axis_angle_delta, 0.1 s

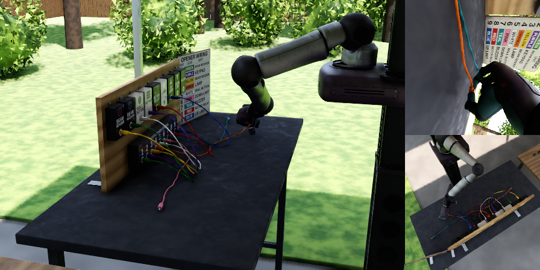R 442 -365 32, -17 -76 -63, 97 -23 1, 2, tips 18 34 106, 19 57 108, 7 45 63, -10 41 56, -22 42 51. Base. Camera 82 1642 645, 26 -92 -31, -96 -27 0

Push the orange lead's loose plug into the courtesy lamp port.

position: -3.9 4.9 1.5; rotation: 0.05 0.00 1.00 9.0; gripper: 0.0; thumb: 0.0 1.0 -0.5; index: 0.1 -1.0 -0.6; middle: 0.0 0.0 0.0; ring: -0.1 0.2 -0.1; little: 0.0 0.0 0.0
base: 0.0 0.0 0.0
